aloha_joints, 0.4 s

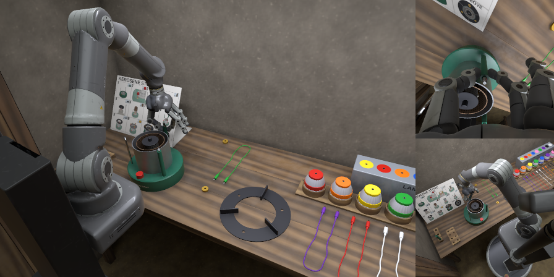R joints -29 35 -8 102 -9 51 65, 572 213 983, 1 -2 -100, 52 -85 2, 11, tips 0 -20 175, 30 95 176, 0 15 177, -30 94 176. Torso joints 834. Base. Camera -260 -678 1764, 64 50 -58, 57 -82 -8
[-0.515, 0.609, -0.139, 1.773, -0.150, 0.884, 1.130, 0.08, 0.000, -0.020, 0.175, 0.030, 0.095, 0.176, 0.000, 0.015, 0.177, -0.030, 0.094, 0.176, 0.834, 0.000, 0.000, 0.000]

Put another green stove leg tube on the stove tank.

[-0.515, 0.611, -0.139, 1.773, -0.149, 0.883, 1.131, 0.13, 0.000, -0.024, 0.175, 0.030, 0.095, 0.176, 0.000, 0.019, 0.177, -0.030, 0.094, 0.176, 0.834, 0.000, 0.000, 0.000]
